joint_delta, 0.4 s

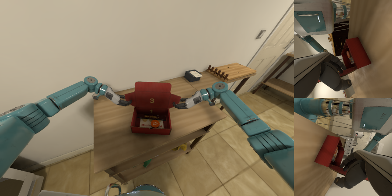R joints 54 29 -37 61 108 -83 -148, 561 -147 141, 52 63 -57, -77 64 0, 32, tips 15 23 125, 21 70 125, 4 71 125. L joints 66 40 -68 61 133 -72 -156, 558 167 141, 53 -62 -57, 76 65 0, 33, tips 15 -23 124, 21 -71 125, 4 -71 125. Torso joints 381. Base. Camera 126 7 582, 72 6 -69, 8 -100 0

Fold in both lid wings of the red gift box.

R500499500501499501501492t500506500i500496500m500496500 L498500500503499504501493t500496500i500504500m500505500 B500500500
